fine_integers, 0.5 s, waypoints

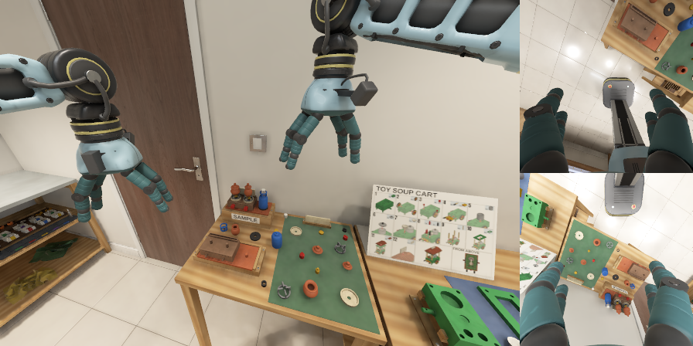R 431 -200 515, 0 0 -100, 0 100 0, 112, tips 19 -66 131, 19 66 131, -19 66 131, -19 -66 131. L 474 173 426, 0 0 -100, 0 -100 0, 112, tips 19 66 131, 19 -66 131, -19 -66 131, -19 66 131. Base. Head -12 26. Camera 145 -18 632, 88 -19 -44, -21 -98 0
43088,-19957,51481,0,-31387,17,11170,1859,-6584,13116,1857,6568,13122,-1857,6568,13122,-1857,-6568,13122,47355,17342,42597,31408,8,-40,11170,1857,6610,13104,1857,-6608,13104,-1857,-6608,13104,-1857,6614,13101,0,0,0,-2146,4472

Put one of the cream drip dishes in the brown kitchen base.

43052,-19980,51499,2,-31401,5,11170,1859,-6583,13117,1857,6567,13123,-1857,6567,13123,-1857,-6567,13123,47284,17341,42642,31423,12,-17,11170,1857,6610,13104,1857,-6608,13104,-1857,-6608,13104,-1857,6614,13101,9293,3985,130,-2146,4472
